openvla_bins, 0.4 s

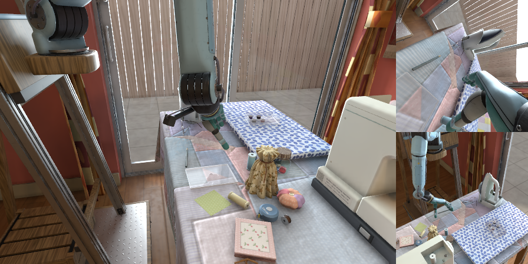R 67 14 702, 49 74 47, -20 -43 88, 96, tips 15 -13 123, 21 106 124, 4 107 125, -12 107 121, -28 104 102. Camera 431, 1 -90 -44

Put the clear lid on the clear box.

105 166 110 128 128 128 255 128 128 128 128 128 128 128 128 128 128 128 128 128 128 128
